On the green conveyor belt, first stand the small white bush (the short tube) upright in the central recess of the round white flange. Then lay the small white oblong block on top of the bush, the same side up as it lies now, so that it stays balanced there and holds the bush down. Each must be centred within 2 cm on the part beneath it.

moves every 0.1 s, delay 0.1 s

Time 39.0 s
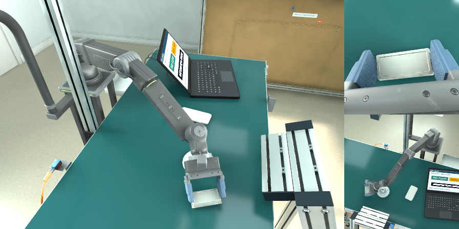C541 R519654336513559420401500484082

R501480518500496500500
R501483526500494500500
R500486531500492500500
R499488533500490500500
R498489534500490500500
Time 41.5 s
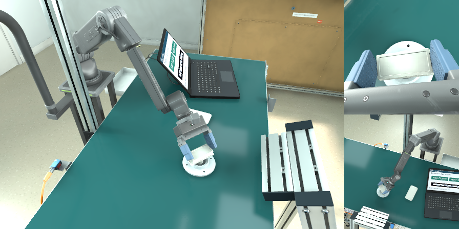C541 R519649371540559430413500450082

R500508500
R500508500
hold
hold
hold
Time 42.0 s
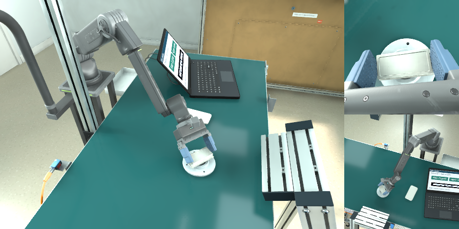C541 R519651371540559430413500450082

R500500500500500500513
hold
hold
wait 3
R500497500
R500491501
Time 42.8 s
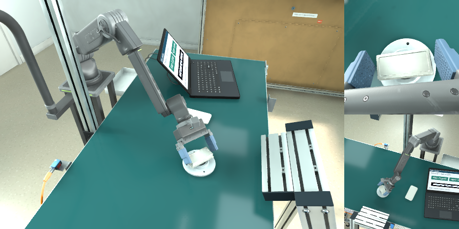C541 R519651371540559430413500450094

R499483503
R496475507
R493470512
R490466517
R489470518
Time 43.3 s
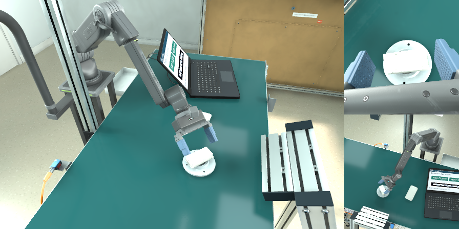C541 R516638376540559430413500450094

R490478516
R493487511
hold
R499499501
hold
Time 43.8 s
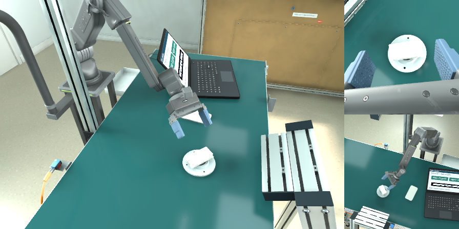C541 R514631380540559430413500450094

hold
hold
hold
hold
hold
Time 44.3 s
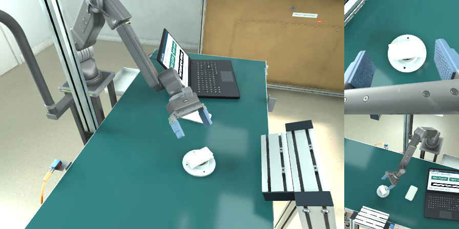C541 R514631380540559430413500450094

hold
hold
hold
hold
hold
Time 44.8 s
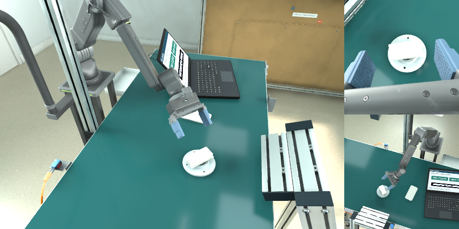C541 R514631380540559430413500450094

done
